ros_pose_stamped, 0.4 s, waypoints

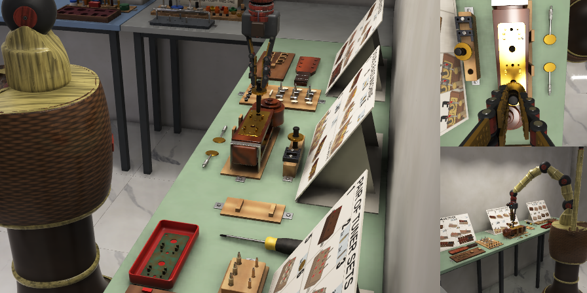R 603 -32 193, 0 0 -100, -91 41 0, 15. Camera 243 -1487 779, 15 87 -47, 98 -17 0
pose: {position: {x: 0.6035, y: -0.0321, z: 0.1934}, orientation: {x: -0.543, y: 0.839, z: -0.001, w: 0.001}}
gripper: {position: 0.0152}

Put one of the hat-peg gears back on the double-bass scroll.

pose: {position: {x: 0.6032, y: -0.0328, z: 0.1842}, orientation: {x: -0.543, y: 0.840, z: -0.001, w: 0.002}}
gripper: {position: 0.0005}
